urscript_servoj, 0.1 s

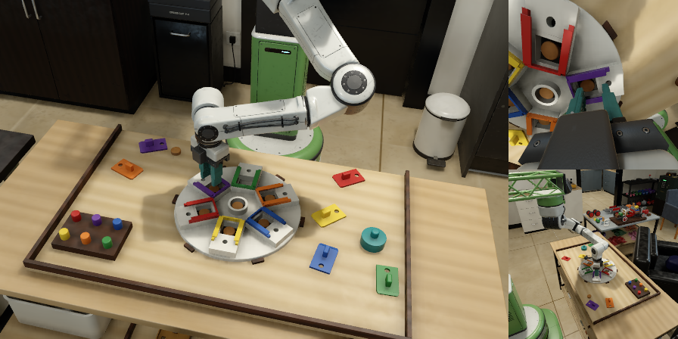R joints -56 63 118 121 -53 -82 -42, 592 -69 72, 0 0 -100, -53 -85 0, 32. Torso joints 504. Base. Camera 1524 223 986, -73 -14 -67, -21 98 3
servoj([-0.9846, 1.1034, 2.0653, 2.1094, -0.9171, -1.4385, -0.7330])
rq_move(169)
set_torso([0.504])
set_base([0.000, 0.000, 0.0000])

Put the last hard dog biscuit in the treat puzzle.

servoj([-0.8832, 1.0743, 2.0854, 2.1619, -0.8788, -1.4781, -0.7565])
rq_move(128)
